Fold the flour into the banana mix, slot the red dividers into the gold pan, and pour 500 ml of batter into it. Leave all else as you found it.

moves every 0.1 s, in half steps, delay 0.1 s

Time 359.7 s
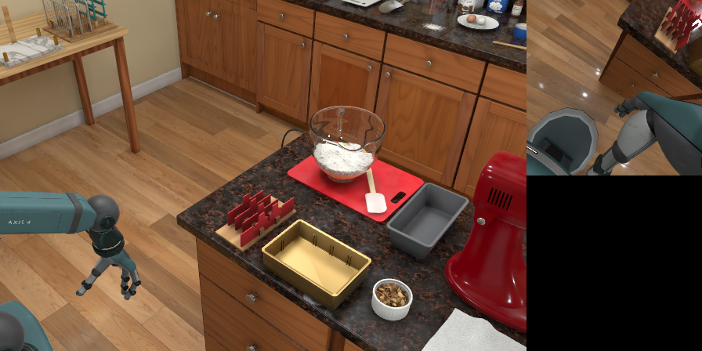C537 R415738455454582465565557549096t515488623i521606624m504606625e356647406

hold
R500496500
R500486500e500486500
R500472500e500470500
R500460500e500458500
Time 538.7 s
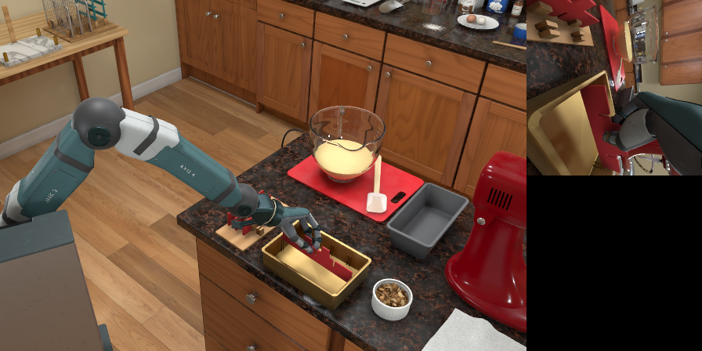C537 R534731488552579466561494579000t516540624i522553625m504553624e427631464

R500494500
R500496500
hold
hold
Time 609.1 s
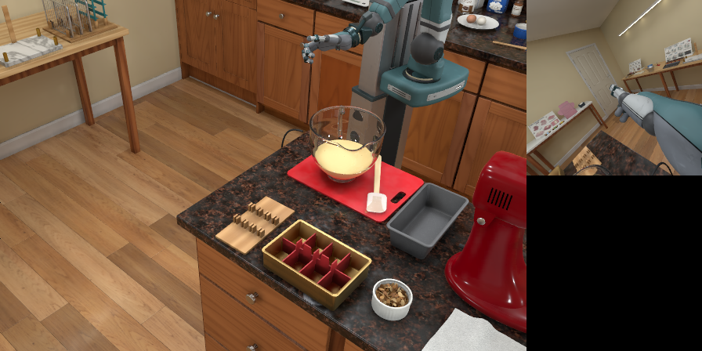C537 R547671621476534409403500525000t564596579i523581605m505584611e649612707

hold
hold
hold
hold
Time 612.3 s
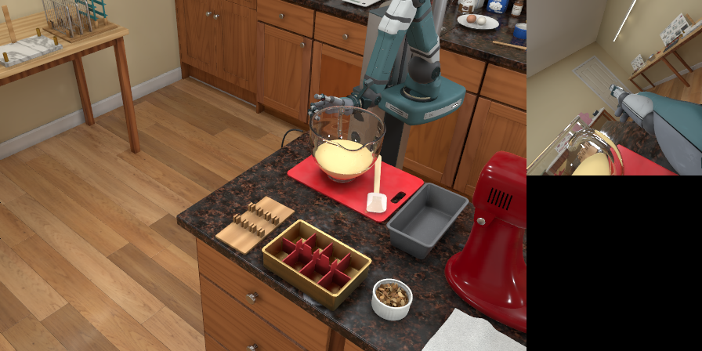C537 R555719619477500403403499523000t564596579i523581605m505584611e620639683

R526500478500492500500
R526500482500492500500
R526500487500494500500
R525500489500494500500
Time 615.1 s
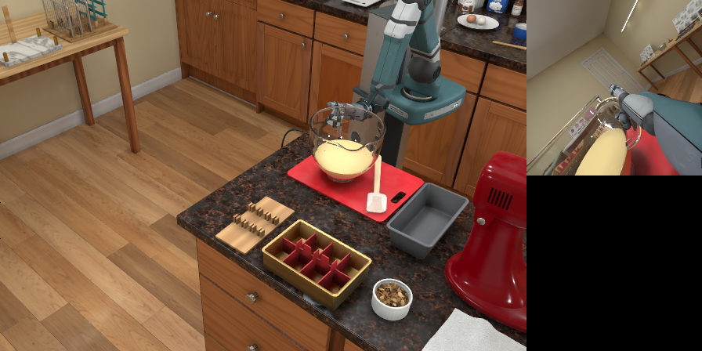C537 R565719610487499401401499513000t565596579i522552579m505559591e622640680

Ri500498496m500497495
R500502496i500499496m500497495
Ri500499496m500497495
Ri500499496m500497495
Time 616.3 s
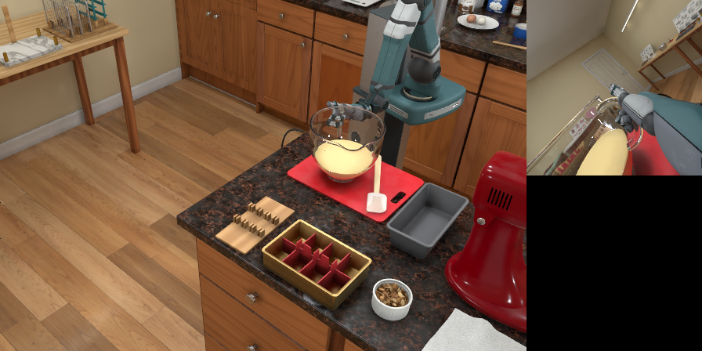C537 R565719609487499401401499513000t565596578i522546570m505552584e622640679

R504502497i501500496m500498495
R502500497498498499500i501500496m500498495
R501496494493498501500i500500496m500498495
R500492491488498500500i500500496m500498495
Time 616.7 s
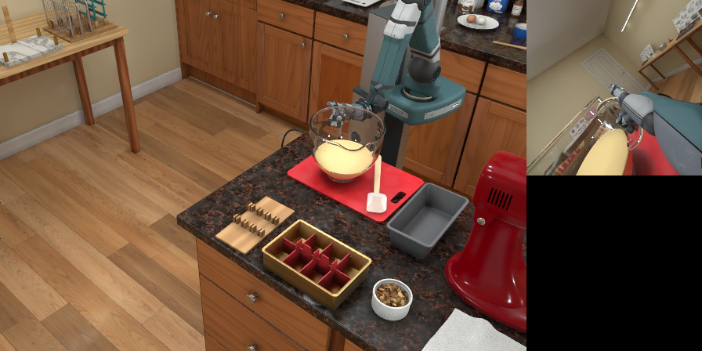C537 R565719609487498401401500513000t565596578i523546566m505549582e622640679

R500488488486498501500i500501496m500499495
R500484488483496502500i500501496m500499495
R499482486480496503500i500501496m500499495
R499482486480496503500m500499495
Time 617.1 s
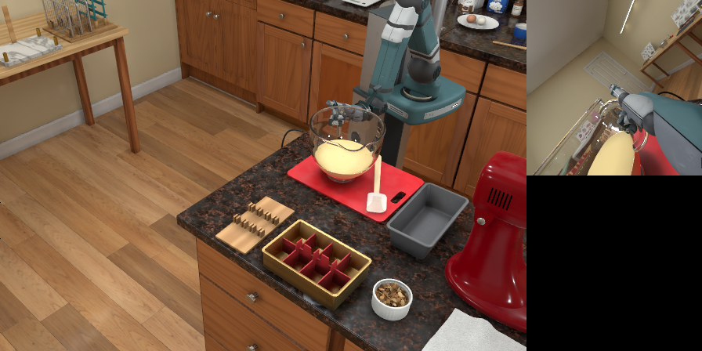C537 R565716608488488401401500512000t565596579i523546561m505548576e619642677

R499480486480496503500i501501497m500500495
R500482488480496503500i501501497m500500495
R501482489480496503500i500501497m500500495
R503482490480494503500m500500496
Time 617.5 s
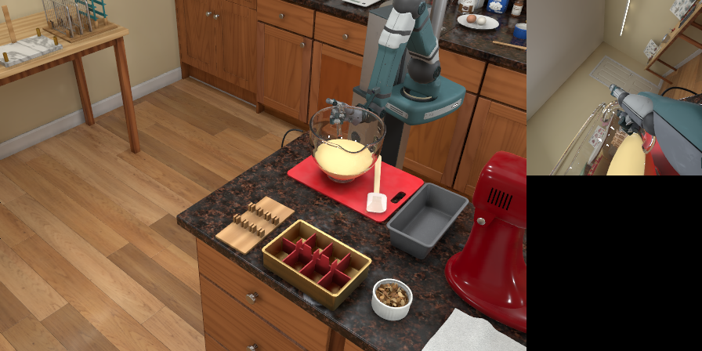C537 R564712606491473404400500509000t565596579i523545558m505547569e616645673

R504480489481494501500i500502498m500500496
R503480490481494501500m500501496
R503482490480494503500m500501496
R503482490480492503500t498501500m500501496
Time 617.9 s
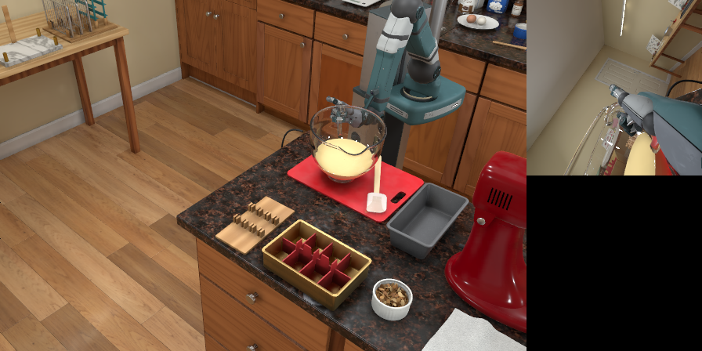C537 R565708605495460408400500506000t565596579i523545556m505547564e615648670

R504482489479492500500t495502500m500501496
R505480491479492500500t495502499m500501496
R505480491479492500500t495502499m500501496
R503480490478490502500t495502499m500501496
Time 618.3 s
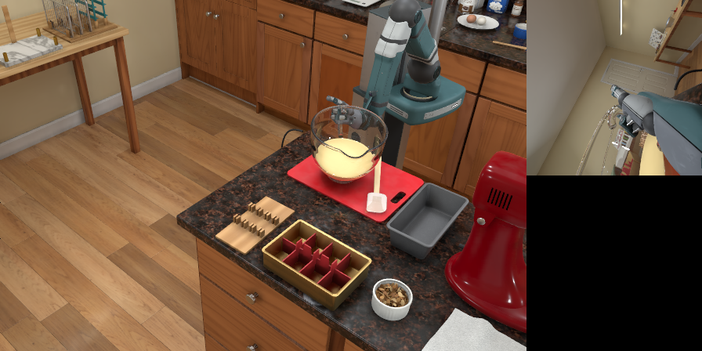C537 R566705604499449414400500501000t561597579i523545556m505548561e613650667

R503480490477490501500t495502499m500501496
R500478491477490501500m500501496
R501476494475488500500
R502472497473488499500m500502496
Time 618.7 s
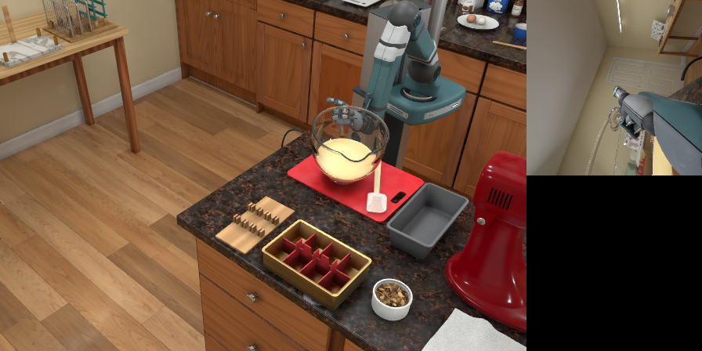C537 R567702603504439421400500495000t555599578i523544557m505547558e612652665

R501470498473486499500m500502496
R497470501474486497500
R495470504474488497500m500502496
R495460504478490499500
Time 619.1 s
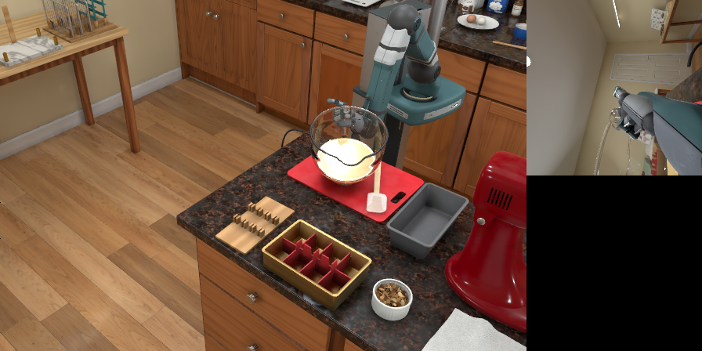C537 R568699601508431428401501488000t555600578i524541559m505545558e612654663

R494452506479492500500
R491446511m500503496
R485442514
R480436516
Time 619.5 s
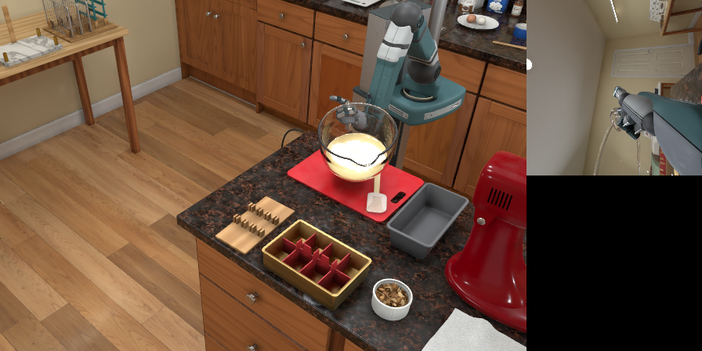C537 R571693599511427432401501483000t555600578i524542560m506545557e616650665

R479436518m499503496
R480438519
R480448519
R480460519
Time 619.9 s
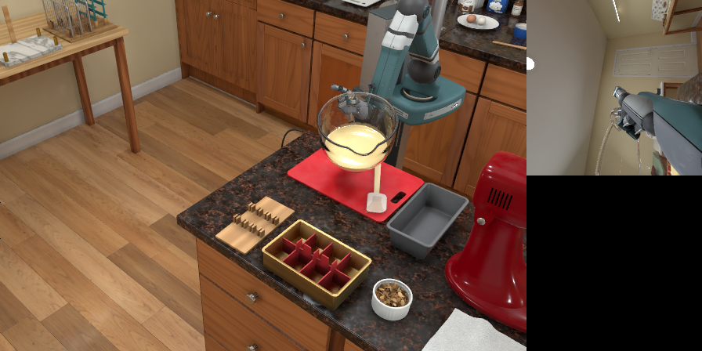C537 R570684599511428432401501483000t555600578i524542561m505545557e620645670

R480470519
hold
hold
hold
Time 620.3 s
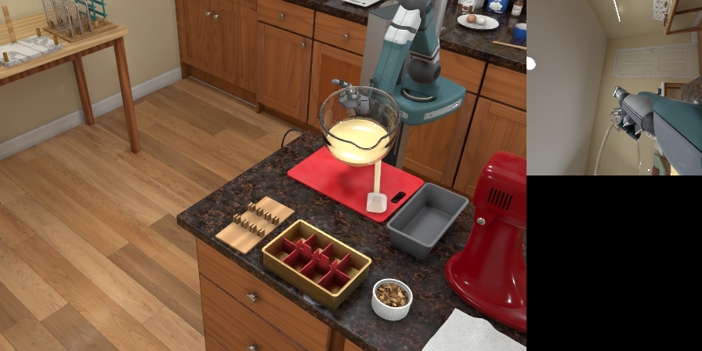C537 R571681599511428432401501483000t555600578i524542561m505545557e621643672

hold
hold
hold
hold
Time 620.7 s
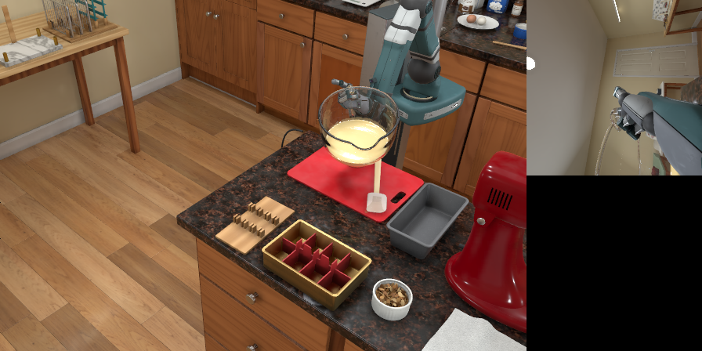C537 R570681599511428432401501483000t555600578i524542561m505545557e621643672

hold
R480480519486500501500
R481476517487502502500
R483470514491504504500
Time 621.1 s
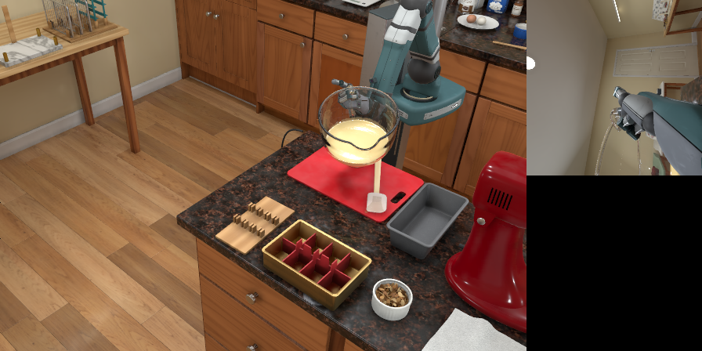C537 R571681599511428431401501484000t555600578i524542561m505545557e622643672

R486466513494504506500
R487464511490506506500
R487464511490506506500
R487464507489506508500
